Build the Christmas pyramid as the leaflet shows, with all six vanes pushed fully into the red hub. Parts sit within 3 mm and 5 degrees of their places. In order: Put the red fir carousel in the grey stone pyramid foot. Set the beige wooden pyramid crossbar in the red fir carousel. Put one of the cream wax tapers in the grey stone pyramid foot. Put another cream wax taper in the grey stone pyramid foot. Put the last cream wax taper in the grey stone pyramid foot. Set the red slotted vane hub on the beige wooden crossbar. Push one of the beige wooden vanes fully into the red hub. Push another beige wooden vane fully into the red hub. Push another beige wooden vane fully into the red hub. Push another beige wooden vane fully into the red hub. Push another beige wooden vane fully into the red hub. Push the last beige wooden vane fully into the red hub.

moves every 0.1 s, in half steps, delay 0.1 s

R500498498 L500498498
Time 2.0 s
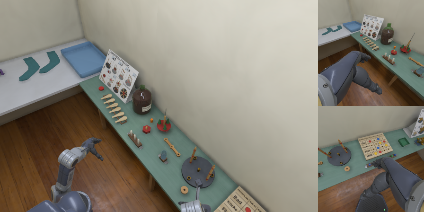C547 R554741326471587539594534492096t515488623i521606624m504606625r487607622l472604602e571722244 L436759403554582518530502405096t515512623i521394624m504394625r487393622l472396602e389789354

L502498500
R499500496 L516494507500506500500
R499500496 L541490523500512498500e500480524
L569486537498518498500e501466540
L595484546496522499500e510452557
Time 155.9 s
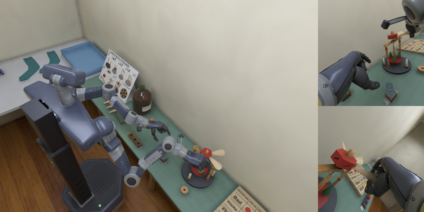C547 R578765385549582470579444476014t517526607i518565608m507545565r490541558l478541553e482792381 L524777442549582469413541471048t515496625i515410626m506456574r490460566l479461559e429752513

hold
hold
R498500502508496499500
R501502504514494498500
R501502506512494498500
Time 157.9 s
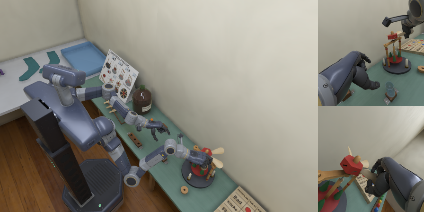C547 R584767390553584489583446490014t517526607i518566608m507545565r490542557l478541552e481792379 L524777442549582469413541471048t515496625i515410626m506456574r490460566l479461559e429752513

R518498497500464500500
R518498499500464498500
R518498499502464498500
R518498501502464500500e512480488
R519496503500464500500e520480499
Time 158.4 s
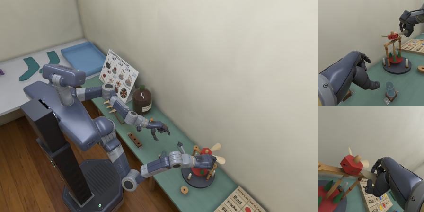C547 R590767390554584508582446518014t517526607i518566608m507545565r490542557l478541552e481787373 L524777442549582469413541471048t515496625i515410626m506456574r490460566l479461559e429752513

R517498505500464500500
R517498505500464500500
R517498507500464498500 L496500501
R516496509500464498500
R514496510500466500500
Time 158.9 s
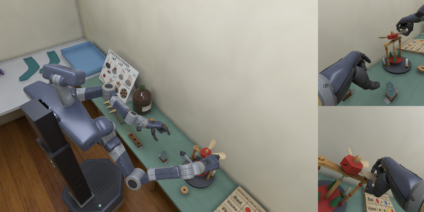C547 R595767392548584525571446545014t517526607i518566608m507545565r490542557l478541552e488778372 L524777442549582469413541471048t515496625i515410626m506456574r490460566l479461559e428752513

R514496510500468500500
R510498508500476498500
R503498506500486498500
R498496502500494500500
hold
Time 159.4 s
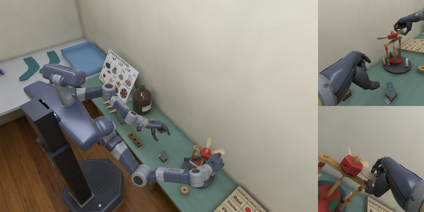C547 R598767394543584534561445557014t517526607i518566608m507545565r490542557l478541552e495771374 L524777442549582469413541471048t515496625i515410626m506456574r490460566l479461559e428752513

hold
hold
Rt500501499i500498499 L485494517500498500500
Rt499500500i500499500 L470490538500494500500
Rt500498500i500502500 L456484563500488500500e474500549
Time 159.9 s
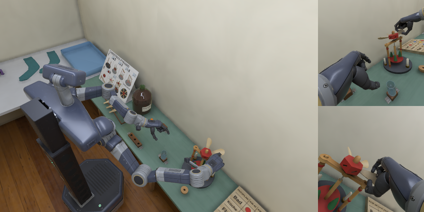C547 R598767394542584534561446557014t517526607i518566608m507545565r490542557l478541552e495771374 L521776446549582470414541470048t515496625i515410626m506456574r490460566l479461559e426753517

Rt500497500i500503500 L444482577500486500500e466500559
Rt500495501i500504500 L439480582500486500500e458496564
R496496499t499493500i499508499m500499502r500500502l500500502 L438480584500484500500e454500561
R490482492t500495499m500499505l501498503 L438480584500484502500e451498557
R481464487m500500506r500498506l501497503 L440480584500484502500e447494558
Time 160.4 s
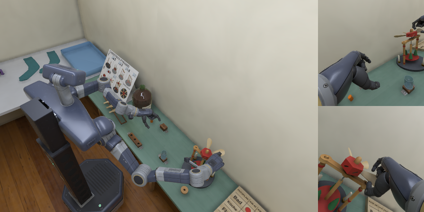C547 R597765394542584534561446557025t516519607i517574608m507544567r490542559l478541554e494770373 L506771469553582477419541457048t515496625i515410626m506456574r490460566l479461559e414753534

R479440494i499501500m500500506l501498503 L438480584500484500500e443496555
R475426506500496500500m500500505r500500504 L438480584500486500500e438494551
R455446532496490501500r500500502l500500502 L438480586500486502500e433498548
R433476558494486501500r500500502 L438480586500484502500e431496545
R423494570492484501500r500500502l500500502 L440482584500484502500e428494541
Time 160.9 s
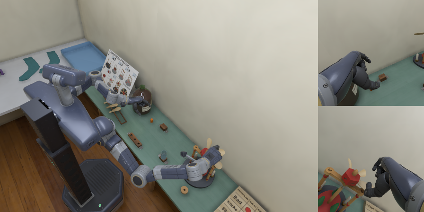C547 R587752400540585535558447563026t517518606i516575608m507544574r490541564l478538557e493769370 L490766492556582485426540446048t515496625i515410626m506456574r490460566l479461559e396752548

R423498572492482501500r500500502 L440480584502484500500e425494535
R423500572494482501500 L440480584500484500500e420494532
R421500571494482503500l501501501e486522500 L440480584500484500500e417496527
R421498571492482503500e488516500 L438480584500484502500e414498521
R421498573492482501500e493514505 L438480584500484502500e411498516
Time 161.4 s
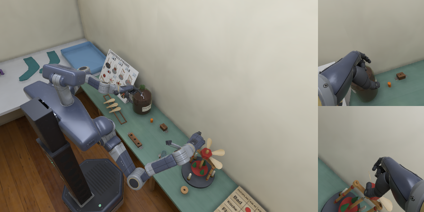C547 R566752420534588534547453575026t517518606i516575608m507544574r490541566l479539559e488776370 L473760516557582494435540435048t515496625i515410626m506456574r490460566l479461559e373751557

R421498573492482501500e497514509 L440480584500484500500e410498510
R421498573494482503500e501508508 L440480584502486500500e411500503
R421498573494482503500 L440480584502486500500e412500495
R421498573492482501500 L440480584500484500500e417500490
R421498571492482501500 L440480584500484500500e420500486
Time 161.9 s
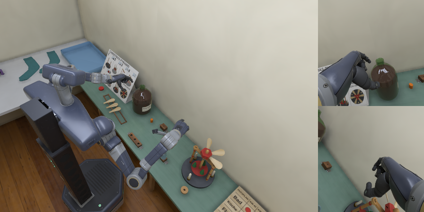C547 R544752440527591533534459585026t517518606i516575608m507544574r490541566l479539559e489778373 L457755540557582503445541427048t515496625i515410626m506456574r490460566l479461559e349751557

R423498570492482503500 L440480586500484500500e424502481
R423498572492482503500 L440480584500484500500e427502478
R423498572494484501500 L440480584500484500500e433500477
R423500570494484501500 L440480584500484500500e445504477
R423498570492482503500 L440478584500484500500e453502478
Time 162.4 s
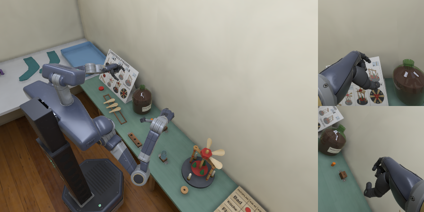C547 R523752460521593530521466592026t517518606i516575608m507544574r490541566l479539559e495775377 L441750564556582511457540419048t515496625i515410626m506456574r490460566l479461559e329751551

R423498570492482503500 L442480583500484500500e453496478
R423498570494482501500 L442480583500484500500e464496480
R421500571494482501500 L439480582502484500500e468500481
R421500571494484501500 L439480582502484500500e471498483
R423498572494484501500 L443480581500486500500e480494487
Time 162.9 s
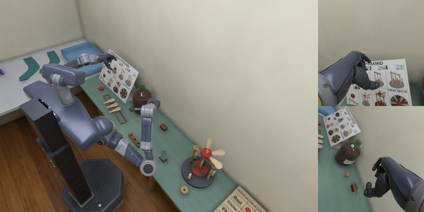C547 R502753480514596526506473596026t517518606i516575608m507544574r490541566l479539559e506766389 L424744588554582520470541414048t515496625i515410626m506456574r490460566l479461559e319750545

R423498572492482503500 L448482574500486500500e484494491
R425500570492482503500 L461486554500488500500
R425504570494484501500 L475490531
R425510568494484501500 L488494514502496500500
R425516568494484501500
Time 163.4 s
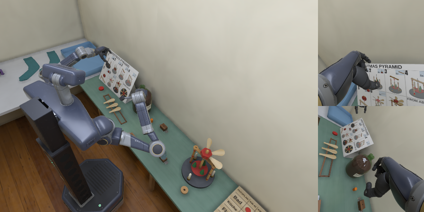C547 R480754500509598520490481598026t517518606i516575608m507544574r490541566l479539559e514755412 L415741601552582524477540412048t515496625i515410626m506456574r490460566l479461559e317749544

R427524568494484501500e502480583 L499498496500500500500
R428532565494484503500
R430540563494484503500
R431548561496484501500
R435554560496486501500e479512567
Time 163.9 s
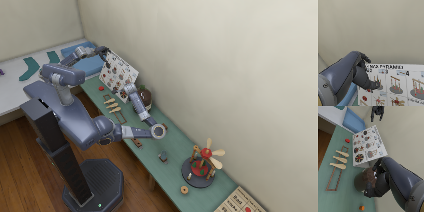C547 R460764519505599514476487596026t517518606i516575608m507544574r490541566l479539559e512753435 L415741601552582524477540411048t515496625i515410626m506456574r490460566l479461559e317749544

R439558557496486501500e476516561
R441562555496486501500e472524558
R441564555496488503500e467524557
R441564555494488503500
R443562555496486501500
